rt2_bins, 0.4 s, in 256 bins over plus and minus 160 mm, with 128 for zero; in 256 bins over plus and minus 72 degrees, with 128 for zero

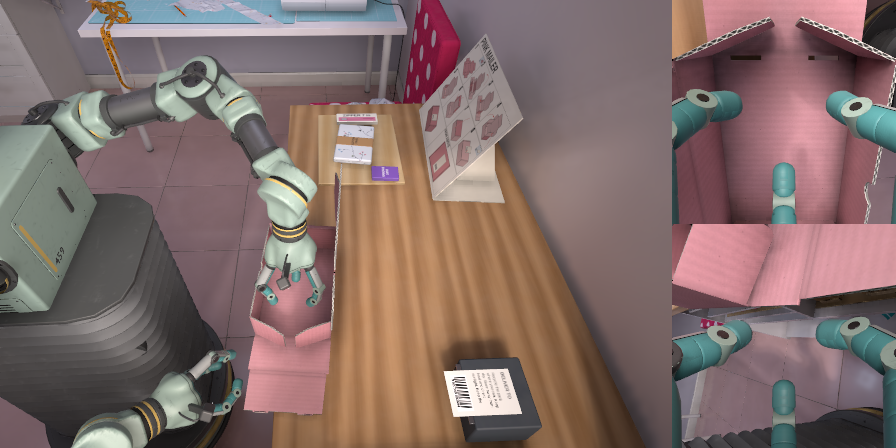R 399 -207 797, 61 66 -45, -27 -36 -89, 50, tips 0 -33 146, 29 16 146, -29 16 146. L 531 -95 885, -2 -17 -98, -91 -40 9, 64, tips 0 40 146, 34 -20 146, -35 -20 146. Base. Camera 581 -545 1586, 5 66 -75, 100 -6 1

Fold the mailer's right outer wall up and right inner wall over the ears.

0 128 124 119 130 127 123 165 128 128 128 128 128 128 128 128 128 127 119 129 128 128 128 140 128 128 128 128 128 128 128 128 128 128 128 128
